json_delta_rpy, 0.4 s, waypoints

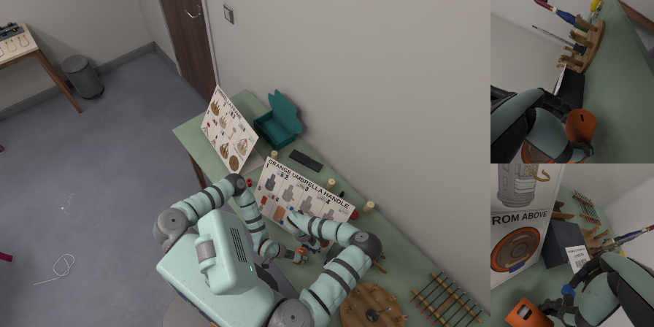R 363 -149 125, -15 5 -99, 14 -99 -7, 4, tips 13 27 90, 15 49 92, 5 37 53. L 331 -128 45, 40 -19 -90, -23 93 -30, 32, tips 12 -13 104, 17 -57 105, 4 -58 105. Base. Camera -50 -204 1382, 40 35 -84, 59 -80 -5

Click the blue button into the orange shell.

{"right": {"position": {"x": -2.3, "y": 18.5, "z": -48.1}, "rotation": {"roll": -1.6, "pitch": -1.0, "yaw": -0.1}, "grip": 0.01, "thumb": {"thumb_x": 0.1, "thumb_y": 4.1, "thumb_z": -1.8}, "index": {"index_x": 0.6, "index_y": -4.9, "index_z": -2.4}, "middle": {"middle_x": 0.0, "middle_y": 0.0, "middle_z": -0.1}}, "left": {"position": {"x": 1.7, "y": -5.8, "z": -6.2}, "rotation": {"roll": 3.7, "pitch": -12.8, "yaw": -2.1}, "grip": 0.21, "thumb": {"thumb_x": 1.5, "thumb_y": -17.6, "thumb_z": -3.3}, "index": {"index_x": 0.1, "index_y": 10.3, "index_z": -2.9}, "middle": {"middle_x": 0.1, "middle_y": 6.3, "middle_z": -2.0}}, "base": {"forward": -0.1, "left": 0.0, "turn_left": 0.0}}
